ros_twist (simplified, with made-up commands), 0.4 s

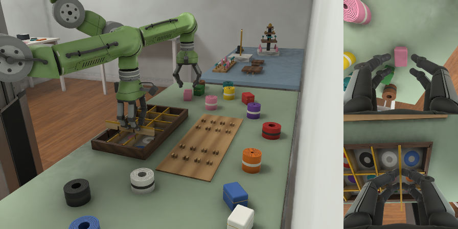R 307 -47 68, -1 0 -100, -50 -87 0, 0, tips 19 -7 145, 18 6 145, -18 6 146, -18 -7 145. L 541 349 74, 0 0 -100, -97 24 0, 42, tips 19 29 146, 18 -29 146, -18 -29 147, -18 30 147. Base. Camera 349 -888 439, 9 92 -38, 99 -11 -3

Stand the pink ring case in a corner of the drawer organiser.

right_twist: {linear: {x: 0.000, y: 0.000, z: -0.004}, angular: {x: 0.00, y: 0.00, z: 0.00}}
right_gripper: {position: 0.000}
right_thumb: {thumb_x: 0.000, thumb_y: 0.000, thumb_z: 0.000}
right_index: {index_x: 0.000, index_y: 0.000, index_z: 0.000}
right_middle: {middle_x: 0.000, middle_y: 0.000, middle_z: 0.000}
right_ring: {ring_x: 0.000, ring_y: 0.000, ring_z: 0.000}
left_twist: {linear: {x: -0.001, y: -0.003, z: -0.006}, angular: {x: 0.00, y: 0.00, z: 0.02}}
left_gripper: {position: 0.043}
left_thumb: {thumb_x: 0.000, thumb_y: 0.000, thumb_z: 0.000}
left_index: {index_x: 0.000, index_y: 0.000, index_z: 0.000}
left_middle: {middle_x: 0.000, middle_y: 0.000, middle_z: 0.000}
left_ring: {ring_x: 0.000, ring_y: 0.000, ring_z: 0.000}
cmd_vel: {linear: {x: 0.000, y: 0.000}, angular: {z: 0.000}}
